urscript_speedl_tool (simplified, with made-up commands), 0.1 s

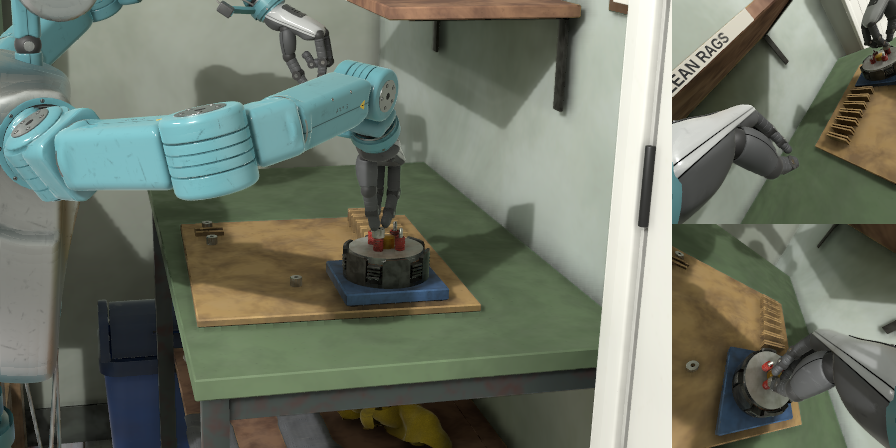R 62 442 1477, -1 100 0, 39 1 92, 5, tips 15 37 124, 24 57 126, 6 57 125. L -38 326 1902, 17 98 -5, -95 18 27, 1, tips 16 -35 124, 16 -59 125, 7 -43 74. Base. Camera 561, 0 29 96, 100 -1 0

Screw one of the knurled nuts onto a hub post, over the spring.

right: speedl(in_tool([-0.004, -0.003, -0.004, 0.04, 0.00, -2.09]), a=5)
right: rq_move(243)
right: set_thumb([0.000, 0.000, 0.000])
right: set_index([0.000, 0.000, 0.000])
right: set_middle([0.000, 0.000, 0.000])
left: speedl(in_tool([0.000, 0.000, 0.000, 0.00, 0.00, 0.00]), a=5)
left: rq_move(251)
left: set_thumb([0.000, 0.000, 0.000])
left: set_index([0.000, 0.000, 0.000])
left: set_middle([0.000, 0.000, 0.000])
set_base([0.000, 0.000, 0.00])
